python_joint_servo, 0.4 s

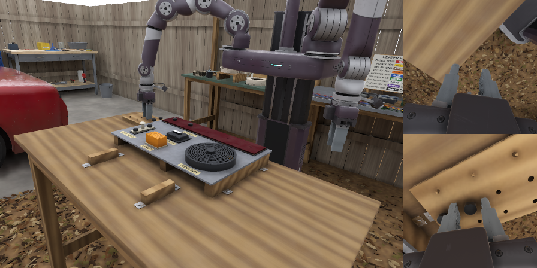R joints 49 61 29 76 0 14 -34, 319 -490 42, 0 0 -100, -26 -97 0, 36. L joints 40 19 59 104 -1 -2 -97, 247 344 133, 0 0 -100, -85 -53 0, 35. Torso joints 903. Base. Camera 1048 529 413, -70 -63 -35, -68 73 5
right.servo_j([0.861, 1.058, 0.510, 1.327, -0.006, 0.248, -0.595])
right.gripper.move(0.036)
left.servo_j([0.699, 0.326, 1.023, 1.817, -0.017, -0.029, -1.700])
left.gripper.move(0.035)
torso.move(0.903)
base.move(0.000, 0.000, 0.000)

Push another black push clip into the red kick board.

right.servo_j([0.861, 1.049, 0.511, 1.334, -0.008, 0.251, -0.593])
right.gripper.move(0.000)
